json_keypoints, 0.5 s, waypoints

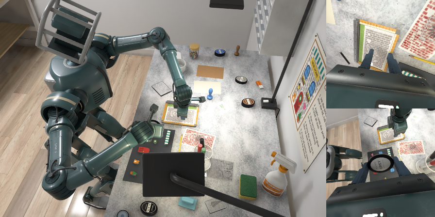R 398 -176 211, -1 70 -71, 100 1 -1, 69. L 498 50 64, 0 30 -95, 1 -95 -30, 40. Base. Camera 590 -864 1086, -14 67 -73, 98 19 -2
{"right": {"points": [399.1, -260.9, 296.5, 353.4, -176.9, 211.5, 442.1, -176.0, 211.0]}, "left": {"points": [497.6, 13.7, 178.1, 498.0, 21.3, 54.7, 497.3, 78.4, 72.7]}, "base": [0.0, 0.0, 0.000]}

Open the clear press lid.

{"right": {"points": [398.9, -261.3, 296.2, 356.5, -177.1, 211.3, 438.6, -176.3, 210.9]}, "left": {"points": [474.8, -30.9, 174.0, 475.2, -0.9, 54.0, 474.5, 51.8, 82.1]}, "base": [0.0, 0.1, 0.000]}
